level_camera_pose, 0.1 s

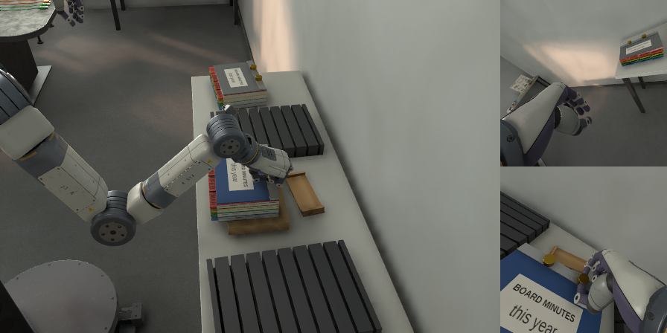R 55 719 780, 1 98 18, 99 -4 16, 9, tips 18 30 107, 19 63 109, 6 45 63, -10 43 56, -22 42 51. L -545 535 1319, 11 99 13, -67 17 -73, 10, tips 15 -35 124, 21 -59 126, 4 -60 125, -12 -60 121, -28 -62 109. Base. Camera 818, 0 65 76, 100 0 0
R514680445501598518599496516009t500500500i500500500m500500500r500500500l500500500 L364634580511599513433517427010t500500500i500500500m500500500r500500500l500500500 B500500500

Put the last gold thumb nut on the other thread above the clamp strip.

R514680445510598515594496465000t500510495i501487493l501499500 L364634580511598513433517427010
